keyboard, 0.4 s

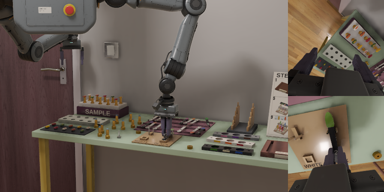R 98 542 1969, 0 100 0, 92 0 -38, 12. L -384 299 2482, 0 100 0, 99 0 13, 94. Base. Camera 582, 0 19 98, 100 0 0

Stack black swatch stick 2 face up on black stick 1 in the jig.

R> f12 x4
